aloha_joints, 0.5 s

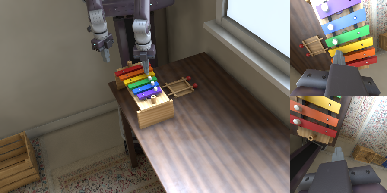R joints -3 40 8 126 2 7 -45, 356 -170 935, 1 1 -100, 71 -70 0, 0. L joints -25 51 15 91 1 23 10, 429 10 892, 0 0 -100, -25 -97 0, 0. Torso joints 791. Base. Camera 1608 -56 1743, -76 3 -65, 12 99 -10
[-0.439, 0.896, 0.265, 1.583, 0.009, 0.403, 0.177, 0.00, -0.059, 0.695, 0.140, 2.191, 0.040, 0.120, -0.777, 0.00, 0.791, 0.000, 0.000, 0.000]

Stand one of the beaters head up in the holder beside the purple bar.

[-0.436, 0.940, 0.267, 1.551, 0.012, 0.395, 0.171, 0.00, -0.058, 0.700, 0.136, 2.181, 0.039, 0.132, -0.777, 0.00, 0.790, 0.000, 0.000, 0.000]
